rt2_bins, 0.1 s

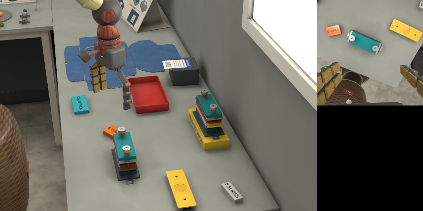R 480 -16 275, 1 0 -100, 45 -90 1, 132. Base. Camera 361 -1373 1059, 16 84 -51, 98 -19 -1

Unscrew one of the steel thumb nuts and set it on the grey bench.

0 130 128 121 129 127 101 77 128 128 128
